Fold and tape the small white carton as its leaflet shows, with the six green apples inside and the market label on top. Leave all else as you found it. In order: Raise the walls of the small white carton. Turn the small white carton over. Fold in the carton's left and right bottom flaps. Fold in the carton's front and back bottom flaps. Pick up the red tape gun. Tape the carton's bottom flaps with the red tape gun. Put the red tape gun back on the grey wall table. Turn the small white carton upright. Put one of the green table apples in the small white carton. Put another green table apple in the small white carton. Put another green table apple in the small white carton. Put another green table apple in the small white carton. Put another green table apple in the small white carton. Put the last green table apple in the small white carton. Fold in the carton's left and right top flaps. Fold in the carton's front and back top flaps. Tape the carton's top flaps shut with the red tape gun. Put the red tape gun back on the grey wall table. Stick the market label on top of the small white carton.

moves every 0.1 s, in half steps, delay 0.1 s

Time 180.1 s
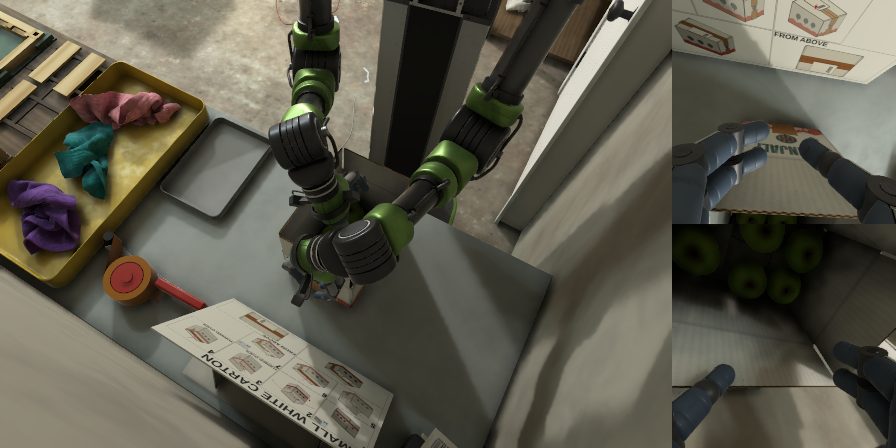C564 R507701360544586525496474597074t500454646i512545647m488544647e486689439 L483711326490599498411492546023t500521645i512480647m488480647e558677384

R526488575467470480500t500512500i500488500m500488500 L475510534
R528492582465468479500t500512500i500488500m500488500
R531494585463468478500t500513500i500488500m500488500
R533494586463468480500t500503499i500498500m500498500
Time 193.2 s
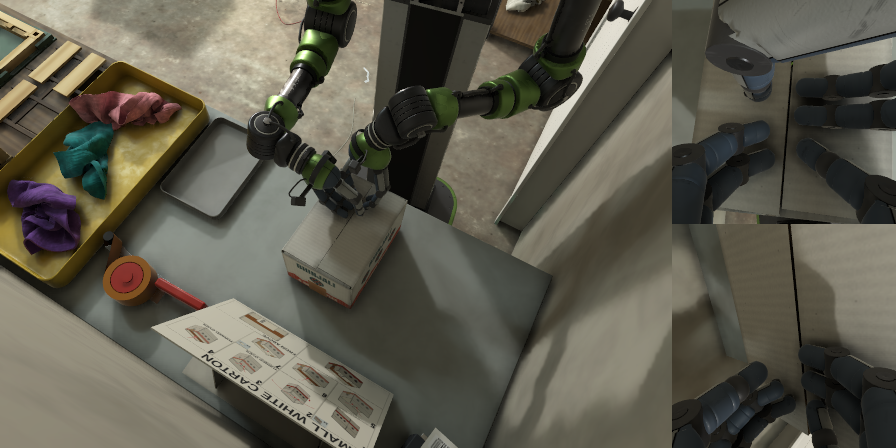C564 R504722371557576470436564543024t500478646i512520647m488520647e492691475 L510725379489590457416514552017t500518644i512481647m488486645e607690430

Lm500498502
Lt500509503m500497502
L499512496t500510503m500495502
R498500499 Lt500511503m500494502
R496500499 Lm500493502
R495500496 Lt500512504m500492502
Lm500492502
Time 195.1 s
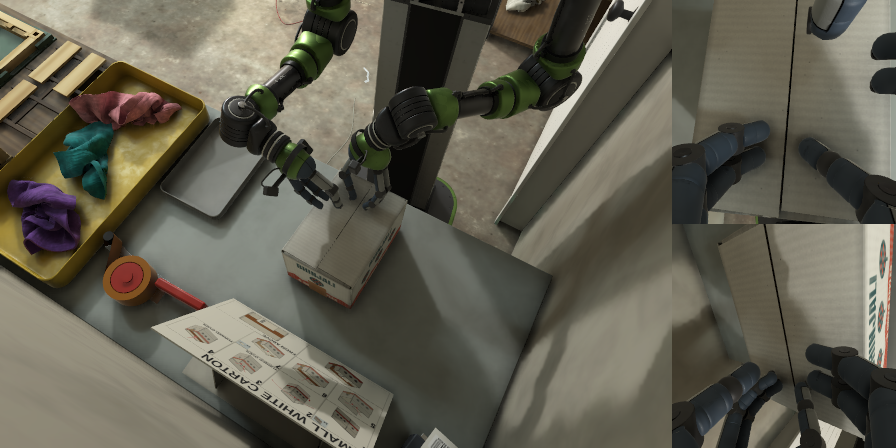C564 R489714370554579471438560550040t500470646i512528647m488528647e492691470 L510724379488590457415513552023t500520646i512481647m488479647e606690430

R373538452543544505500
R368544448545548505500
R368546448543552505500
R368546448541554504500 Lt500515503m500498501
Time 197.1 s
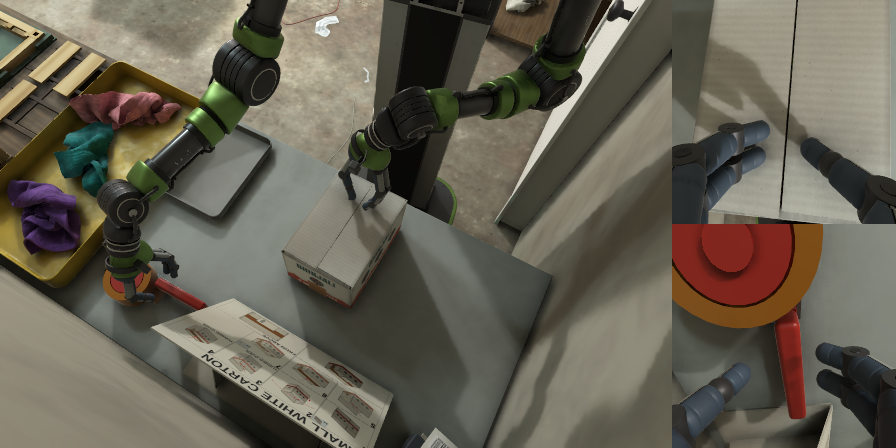C564 R398748337518598490550500587050t500466646i512533647m488533647e452675422 L509724379488590458416513552025t500522646i512481647m488479647e607690430

Lm500502500
Lt500513503
hold
Lm500503499
R501500503
Lt500513502
hold
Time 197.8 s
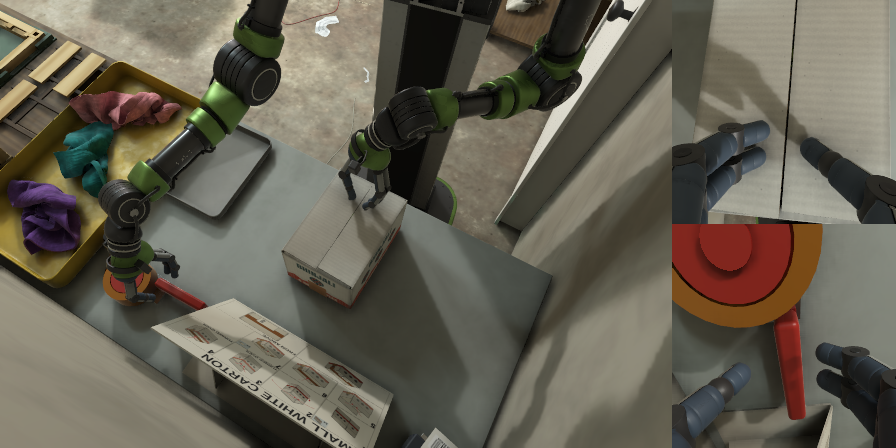C564 R398748337518598490550500587050t500466646i512533647m488533647e452676422 L509724379488590458416513552024t500521646i512481647m488479647e606690430

R500500500
hold
R503510503500498500500 Lm500503500
R505524508500494500500 Lt500512503
R507536509
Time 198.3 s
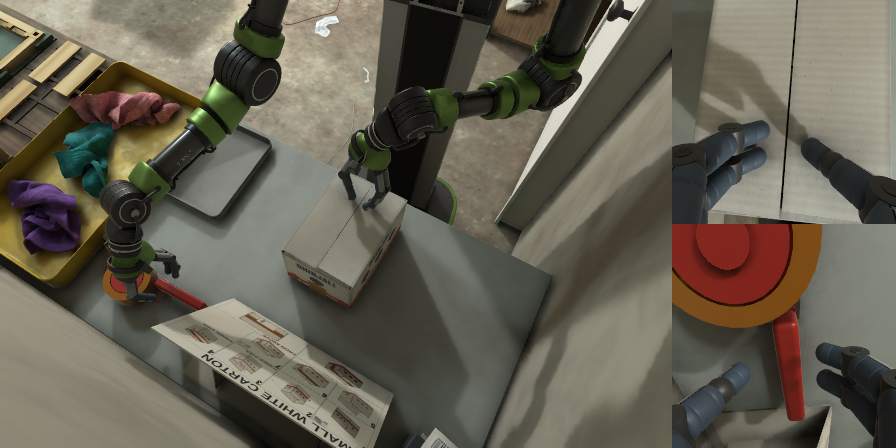C564 R399749338518598490549500587050t500466646i512533647m488533647e453676422 L510724378488590458416513552025t500522645i512481647m488480647e606690430

R504542506
R501544503
R499542502t500503500i500497500m500497500
R499530502t500506500i500495500m500494500 Lt500511503m500503499
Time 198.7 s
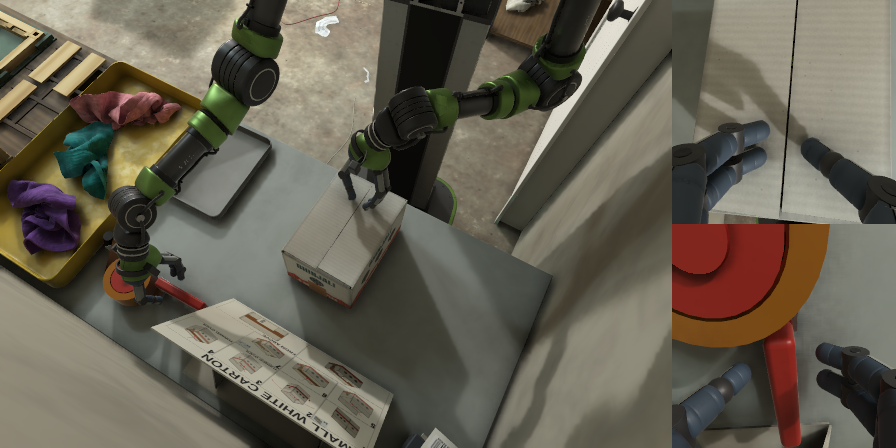C564 R400757338518598490547500588050t500466646i512533647m488533647e452675421 L509724378488590458416513552024t500522645i512481647m488480647e606690430

Ri500495500
Rt500506500i500495500m500494500
Rt500506500i500495500m500494500
Rt500506500i500495500m500494500
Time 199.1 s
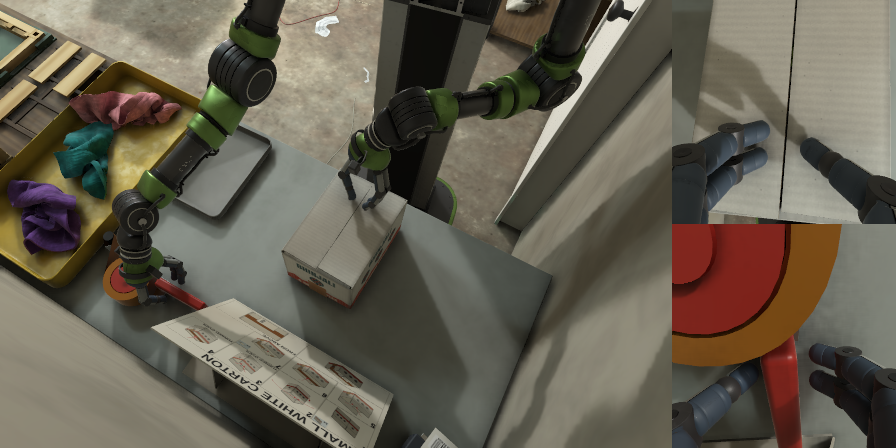C564 R399759339518598490547500588037t500473646i512527647m488526647e451674420 L509724379488590458416513552024t500521645i512481647m488480646e606690430

Rt500506500i500495500m500494500
Rt500506500i500495500m500494500 Lm500502500
Rt500506500i500495500m500494500
Rt500503500i500495500m500494500
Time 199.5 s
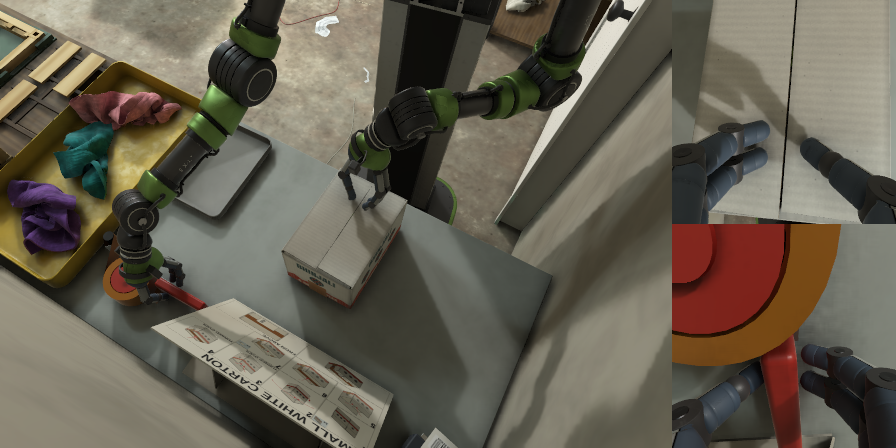C564 R400759339518598490547500588024t500479646i512522647m488520647e451674420 L509724379488590458416513552024t500521645i512481647m488480646e606690430

Rt500500499i500495500m500497500
Ri500495500m500499499 Lt500511503
Ri500494499
Rt500512496i500493497m500491497
Rt500525490i500485493m500481493 Lm500501500
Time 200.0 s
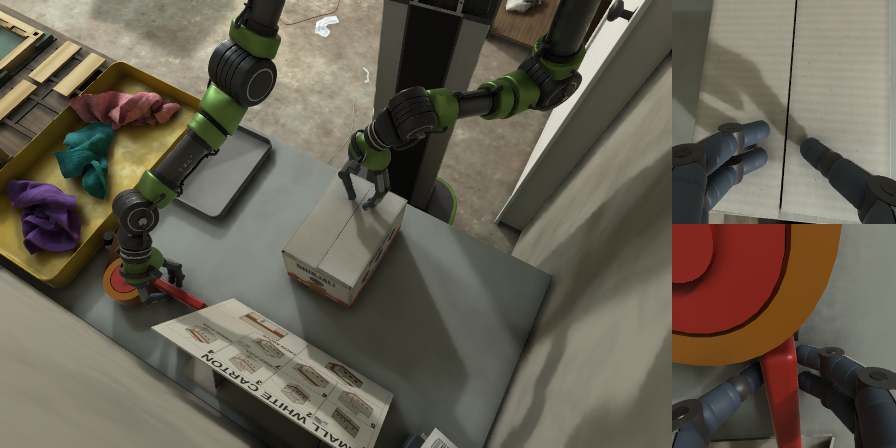C564 R400759339518598490547500588020t500479646i512516647m488517647e451674420 L509724379488590458416513552024t500521645i512481647m488480646e606690430

Rt500534482i500477488m500474488
Ri500476488
R502480507493500489500m500474487
R503456514487500476500t500531483
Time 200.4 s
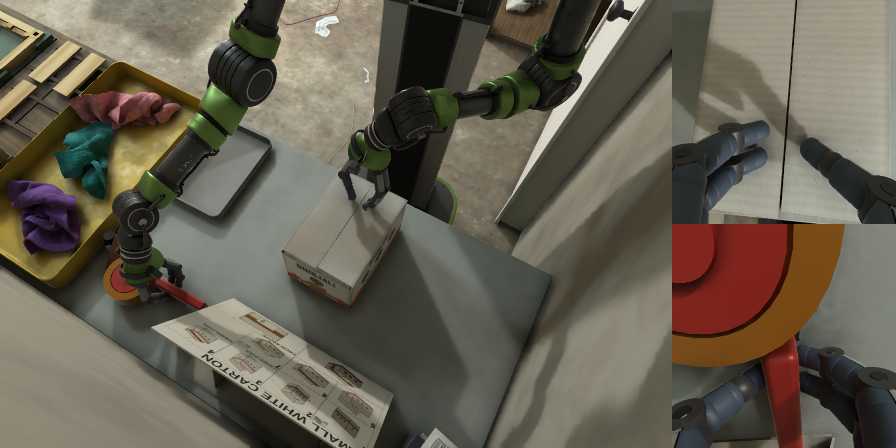C564 R400760339518598490547500588015t500483645i512515646m488515646e451674420 L509724379488590458416513552023t500521645i512481647m488480646e606690430

R505432521481500464500
R508418524475500457500 Lm500501501
R509414527475500453500
R512414526473500450500
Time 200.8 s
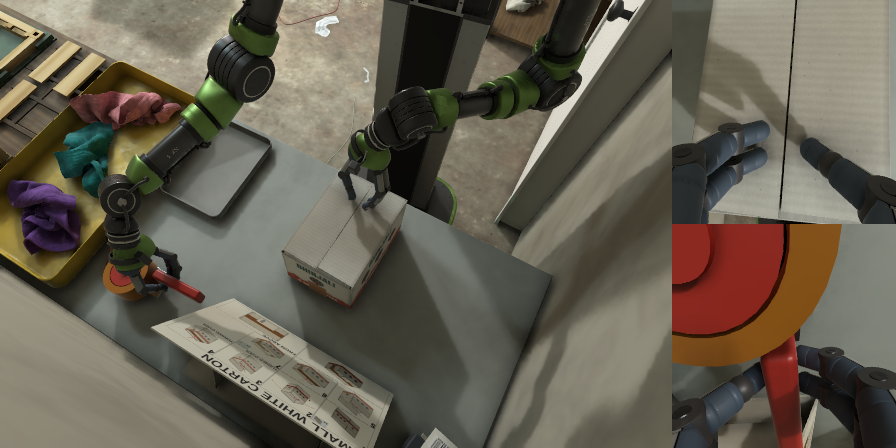C564 R401750341536591481547500588015t500483645i512515646m488515646e449676425 L509724379488590458416513552023t500521645i512481647m488480646e606690430

R515416522473500450500
R519420519473500450500
R522426514473500450500
R526430511473500450500
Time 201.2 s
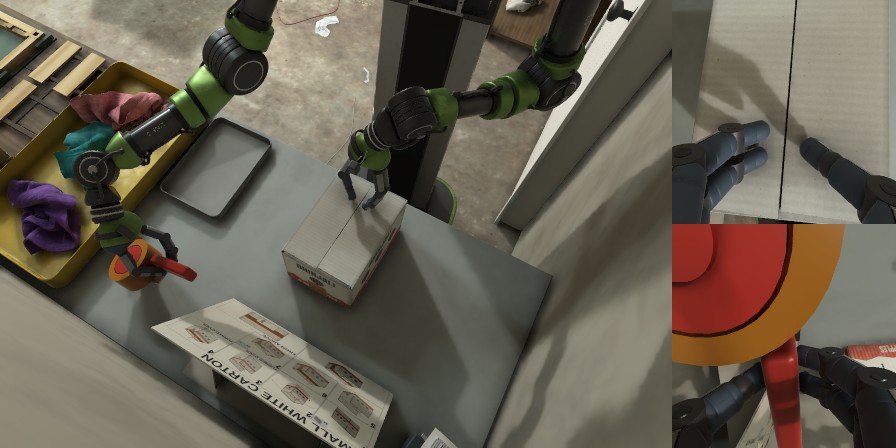C564 R404735345561572467547500588015t500483645i512515646m488515646e446676430 L509724379488590458416513552023t500521645i512481647m488480647e606690430

R531434507473500450500
R537436505475500451500 Lm500500499
R544436497477500451500
R552434491482502449500
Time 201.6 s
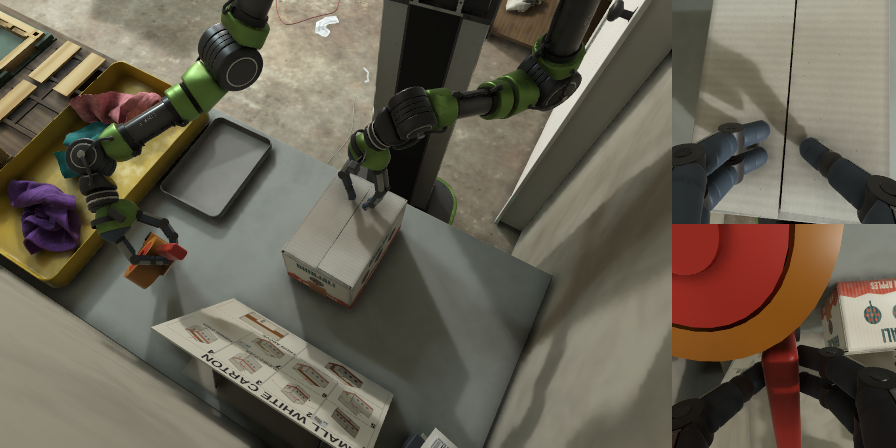C564 R410722346579544458547499588015t500483645i512515646m488515646e443676432 L509724379488590458416513552023t500521645i512481647m488480647e606690430

R568426478496502452500
R583418464514504456500 Lt500512503
R595418449521504465500
R598424440523506472500
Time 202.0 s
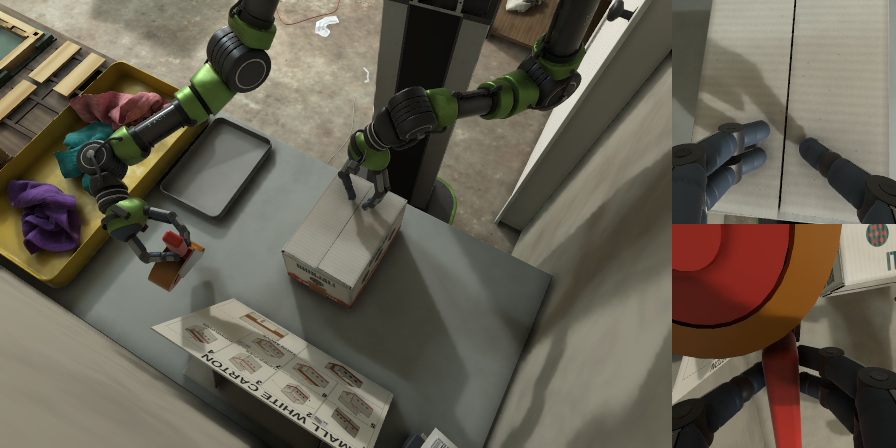C564 R421709342588517455547489588015t500483645i512515646m488515646e448679433 L509724379488590458416513552023t500521645i512481647m488480646e606690430

R597430431516508478500
R597438426510508478500 Lm500501501
R595444419504510478500
R594450417501512475500
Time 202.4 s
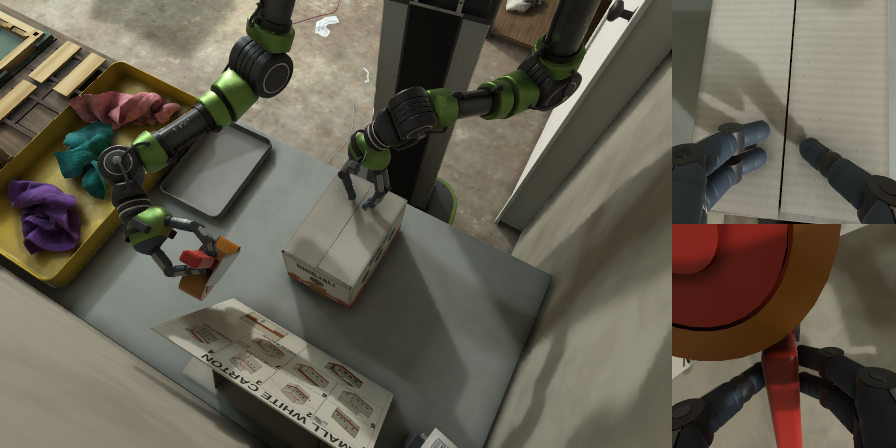C564 R437697332588509453547473584015t500483645i512515646m488515646e459682432 L509724379488590458416513552023t500521645i512481647m488480646e606690430

R593454412499514472500 Lt500512503
R593456412499514468500
R584462420499514468500
R570470434498512471500
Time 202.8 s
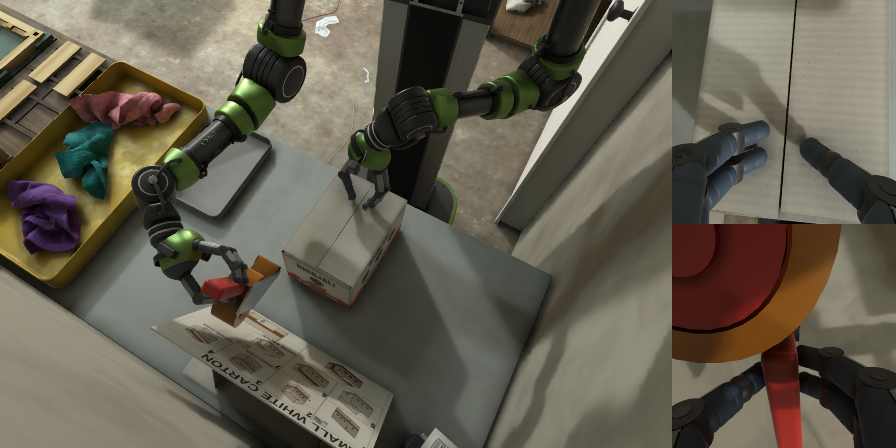C564 R455687314584493447548464580015t500483645i512515646m488515646e465683429 L509724379488590458416513552023t500521646i512481647m488480647e606690430

R545480457499510480500 Lt500512503
hold
hold
hold
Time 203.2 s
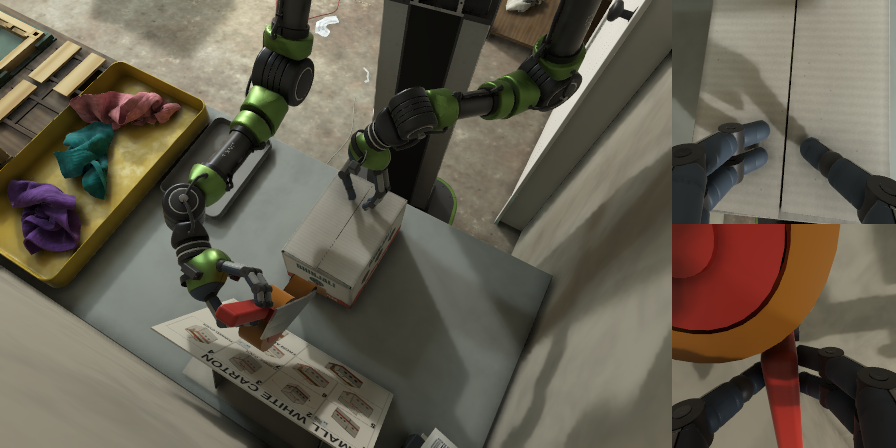C564 R465683305579482442547458577015t500483645i512515646m488515646e469683427 L509724379488590458416513552023t500521646i512481647m488481647e606690430

Lt500512502
Lm500499500
hold
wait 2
R500514506500502500500
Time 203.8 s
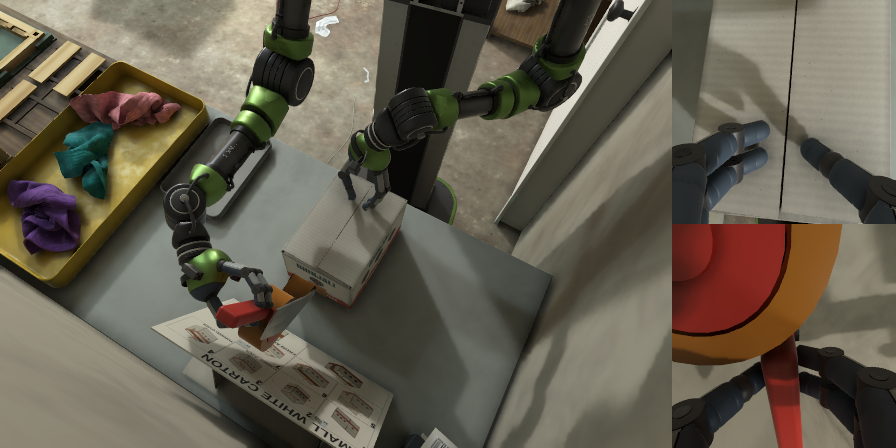C564 R465683305579482442547458577015t500483645i512515646m488515646e469684427 L509724378488590458416513552024t500522645i512481647m488481646e606690430

R502530511500504500500
R505546517
R507550517500504500500 Lt500511503
R507554517
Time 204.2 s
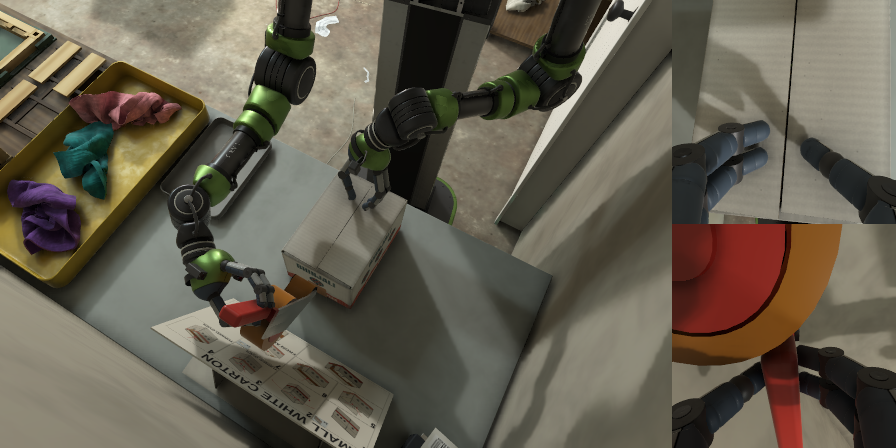C564 R465687306578482440548458577015t500483645i512515646m488515646e470684429 L509724378488590458416513552024t500521645i512481647m488481646e606690430

R509556516 Lm500498501
R507552515
R506544513503500499500
R505528510515500493500
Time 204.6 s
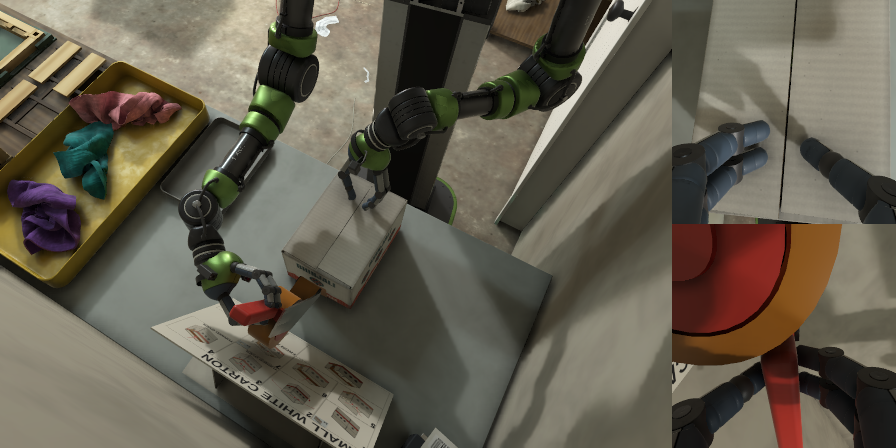C564 R467698309577482439550458576015t500483645i512515646m488515646e471685432 L509724379488590458416513552024t500521645i512481647m488480646e606690430

R505512510529500485500
R507502511543500475500
R507500511549500469500
R507502511549500469500t500531483i500478490m500472487 Lt500511504
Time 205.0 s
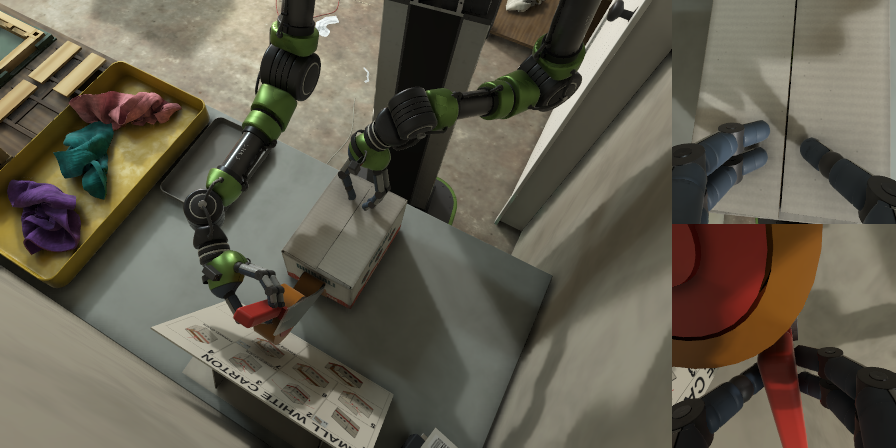C564 R468701311576484437546444569015t500482645i512514645m488516646e472686433 L509724379488590458416513552024t500521645i512481647m488480646e606690430

R505498510546500474500i500482491
R506486513t500534482i500485493m500472487 Lm500498501
R507470515i500488495
R509458516505498498500 Lt500512503
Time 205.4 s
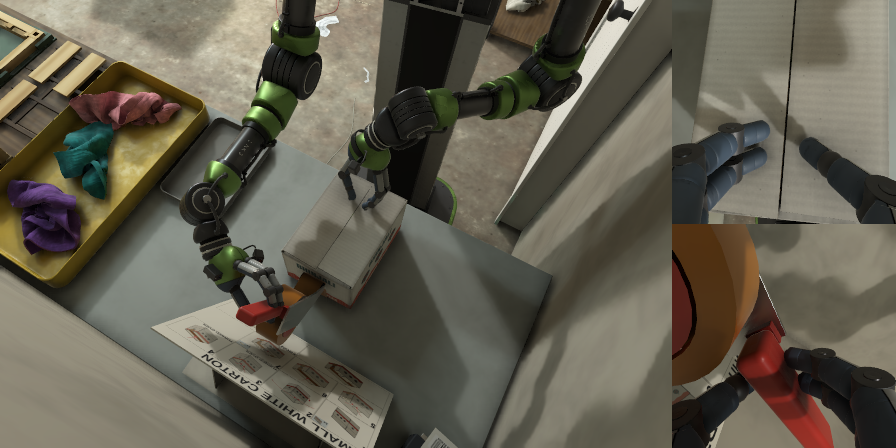C564 R468701312574489433536424553017t500478646i512508643m488517646e473687435 L509724379488590458416513552023t500521646i512481647m488480647e607690430

R511452517501498498500t500537481i500490496
R511452517501498498500
R512452519500500500500
R517458529494500504500 Lt500512502
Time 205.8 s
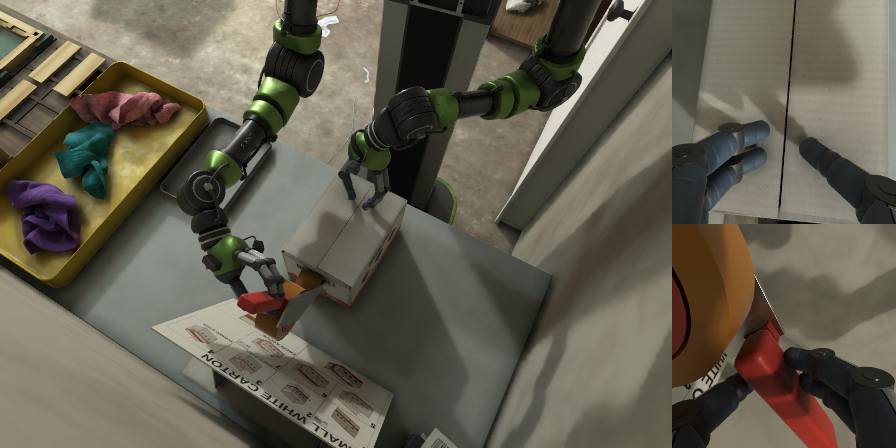C564 R469693314574488434538426555018t500477646i512508644m488517646e474688437 L509724379488590458416513552023t500521646i512481647m488480647e607690430

R524466540487498508500
R529474549481498510500
R532478552477498511500t500537480i500491496
R534480555476498513500
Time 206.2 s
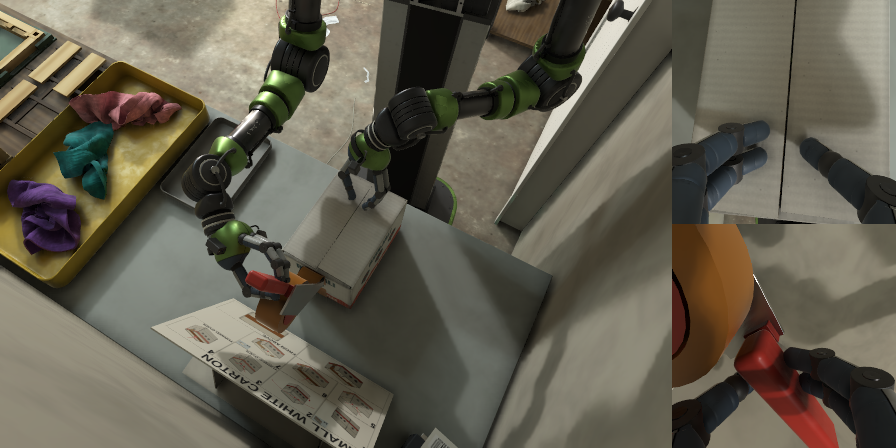C564 R472687319575487435543435563018t500477646i512508644m488517646e478689443 L509724379488590458416513552023t500521646i512481647m488480647e607690430

R533480556476498513500m500470485 Lt500512503
R533480556476500513500
R534480555476500513500i500492497
R534480555476498515500
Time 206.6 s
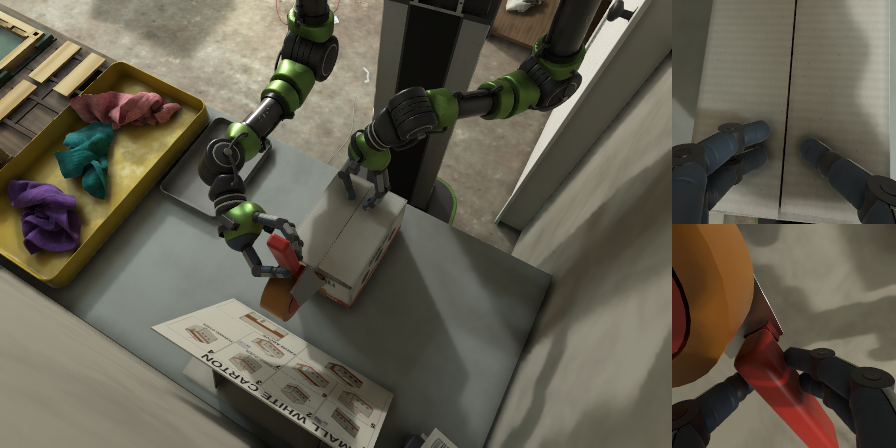C564 R478683328577483438549453573018t500477646i512508644m488517646e482691452 L509724379488590458416513552023t500521645i512481647m488480647e606690430

R532482554476498515500
R533490556474498514500
R533498556474498514500
R535504557473498516500
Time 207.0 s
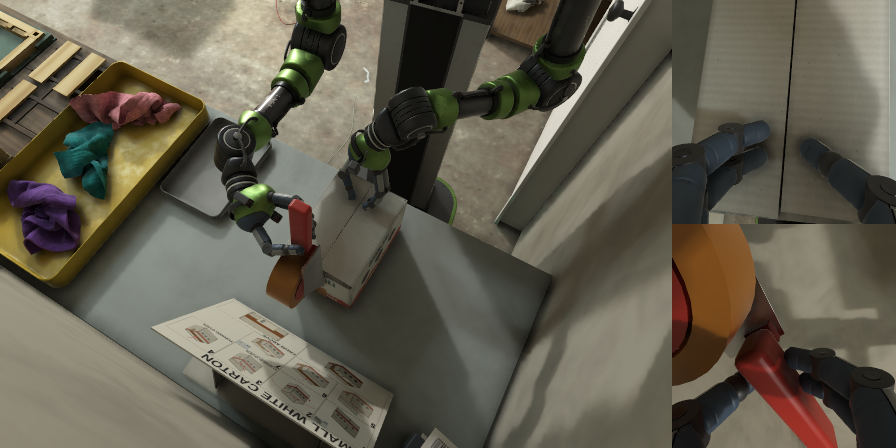C564 R483680336579481442553474580018t500478646i512508644m488517646e487692461 L509724379488590458416513552023t500521646i512481647m488480647e606690430

R533506556473498516500
R533508556471500517500
R534508555471500517500
R534508555473500516500
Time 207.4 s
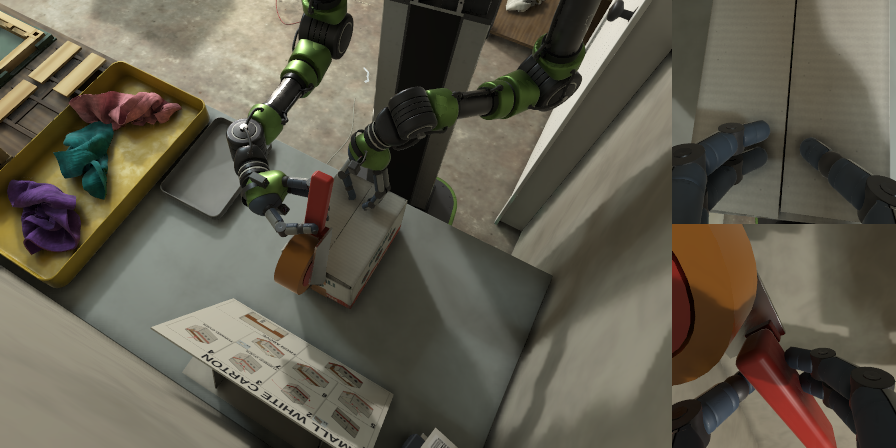C564 R489681346582480446555497584018t500478646i512509644m488517646e491691468 L509724379488590458416513552023t500521646i512481647m488480647e606690430

R534508555474500514500
R532508554479500512500
R530506551484500509500
R527506548 Lm500497501
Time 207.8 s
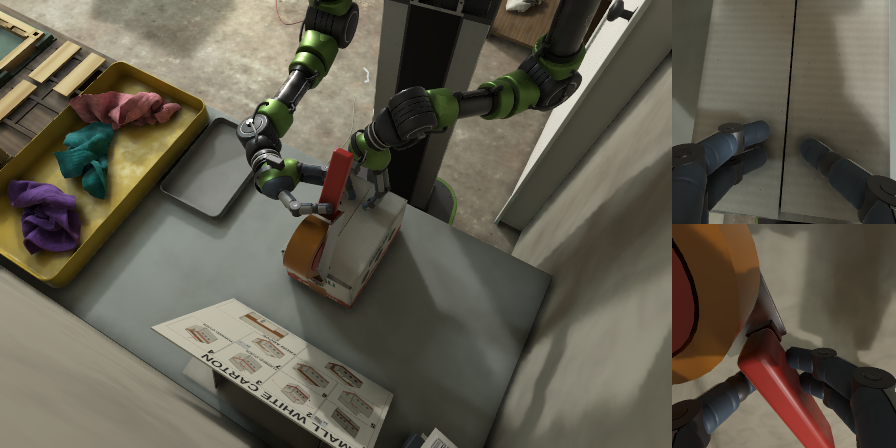C564 R495681355584479450554519582018t500479646i512509644m488517646e494690476 L509724379488590458416513552023t500521646i512481647m488480647e606690430

R524506545497500503500t500536480i500492497m500469485
R515506529487500508500 Lm500499500
R506506513474500514500 L503512499m500502499
R499504502465500521500i500489496m500468484 L504498501t500512502
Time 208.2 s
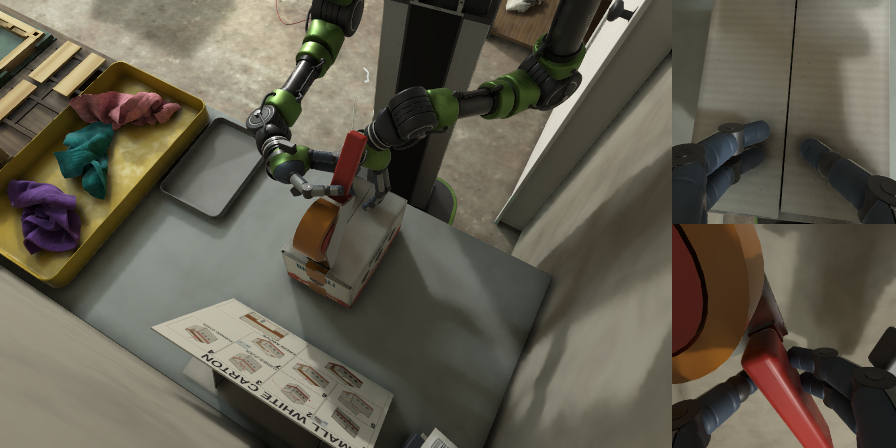C564 R499681363585479451553528580017t500480645i512511645m488518646e496689482 L509724379488590457415513552025t500521646i512481647m488478647e606690430

R497504497462500523500 L508484503501500498500t500516502i500495500m500497500
R497502497473500516500t500531483i500484495m500466483 L521480495501498503500t500522500i500489500m500491500
Rt500530484i500481493m500466482 L538482482504498508500t500511499
L556490469505498510500t500497499i500494500
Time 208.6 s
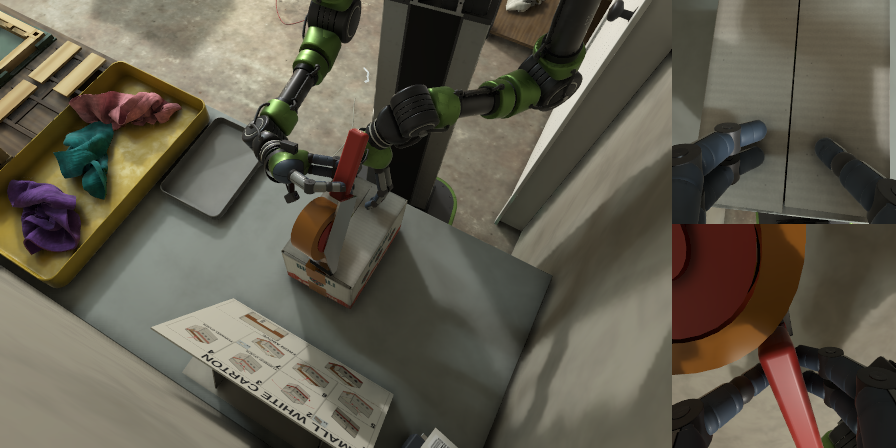C564 R499683363588481456548550572016t500484643i512515646m488519647e495690478 L511722378488590458415513552043t500536647i512476647m488476647e607690431

L562498463509498512500t500491499
Rt500528485i500479491 L555504454519504519500t500492499
R501498503 L541510445528510527500
L530514441535516534500
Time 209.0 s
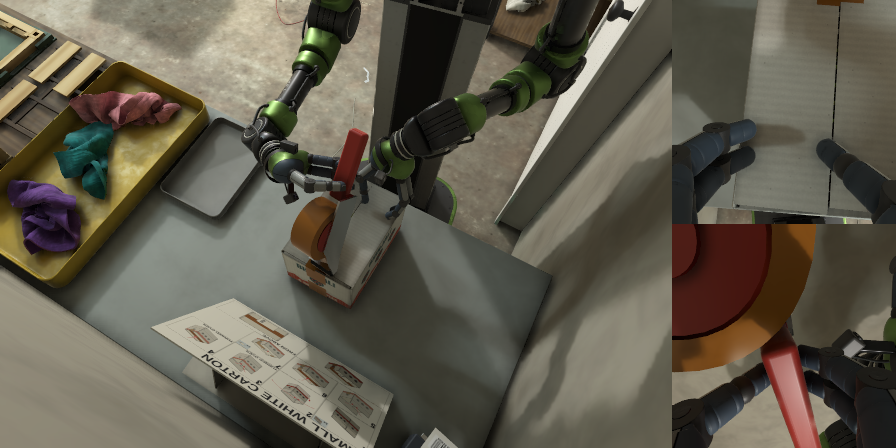C564 R499682363588481456547551572016t500484643i512515647m488519647e495690478 L520722372481591464415503552045t500533646i512470647m488470647e609689439

L522516440538520537500t500499500
L513520445540520538500
L504524453540518536500
Rt500528486m500465481 L500528466534514529500
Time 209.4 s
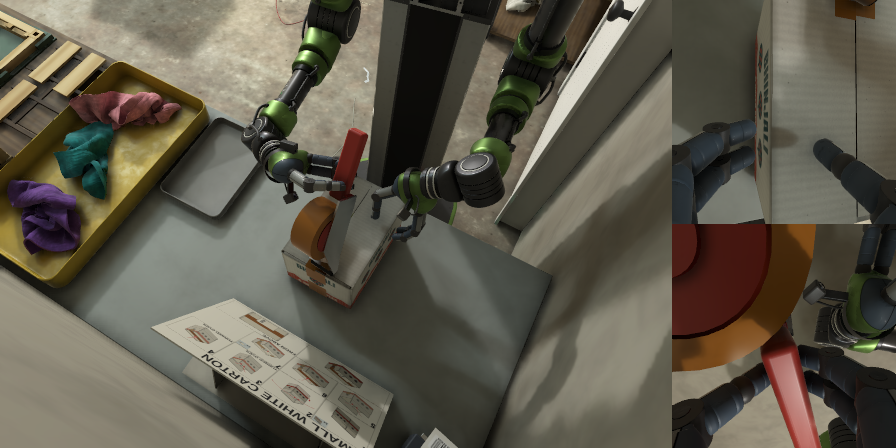C564 R499682363588481456547551572016t500484643i512515647m488519647e495690478 L524725362458590488424472558044t500531646i512470647m488470647e597691436

L499528478525508520500
L503528491
L503526497
L504518501500500500500
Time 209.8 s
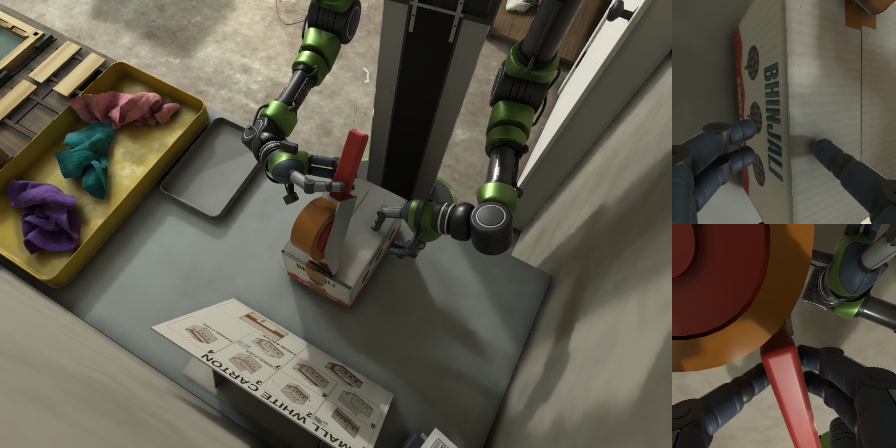C564 R499682363588481456547551572016t500484643i512515647m488519647e495690478 L523729357446584506432452556044t500531646i512470647m488470647e592692426

L501516503
Lt500495500
Lt500494500
Lt500493500
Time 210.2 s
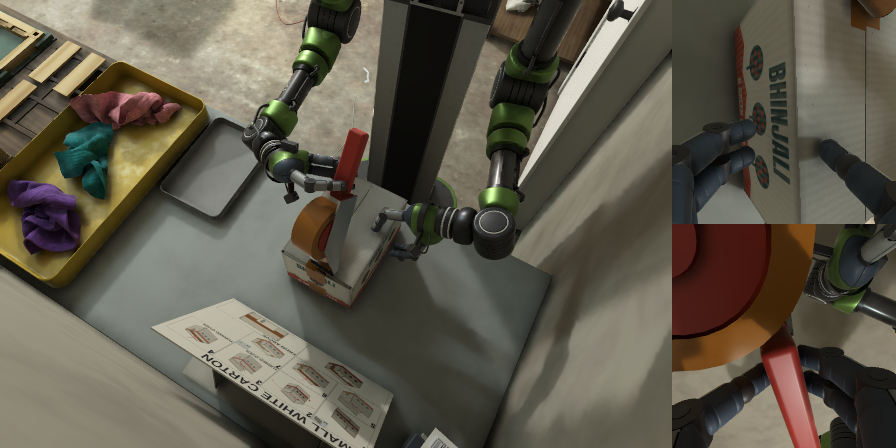C564 R499682363588481456547551572016t500484643i512515647m488519647e495690478 L524730357444582507434450556048t500535646i512470647m488470647e591692425

R500498500502498501500t500527487m500464480 Lt500492500
R500496500514496497500 Lt500491500
R500494500530490494500
R502494501543486492500 Lt500490499
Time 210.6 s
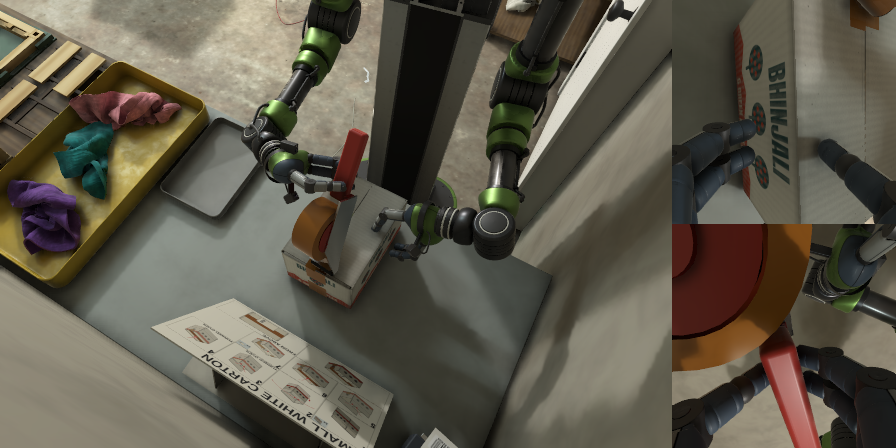C564 R499682363588482456547549574016t500484643i512515646m488519647e495690478 L524730357443582508434449556047t500535646i512470647m488470647e591692425

R501494503550486492500 Lt500490499
R510498519537490496500t500530485i500483493 Lt500489499
R519502535 Lt500489499
R529508551506498500500t500532483i500486494m500465481 Lt500488499
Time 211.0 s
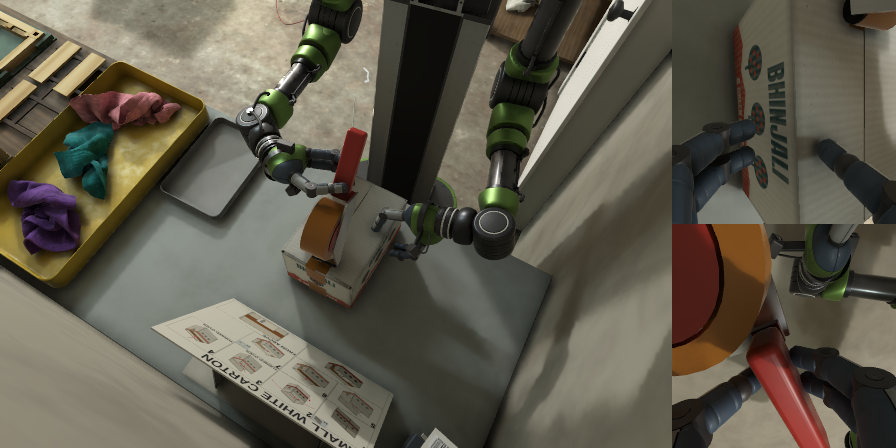C564 R500681364591488460542527587017t500481645i512512646m488518647e496690478 L524730357443582508434449556047t500534646i512470647m488470647e591692425

R534510559502500501500
R537512562499500502500 Lt500487499
R539512563499500502500
R538512560499498502500 Lt500487498
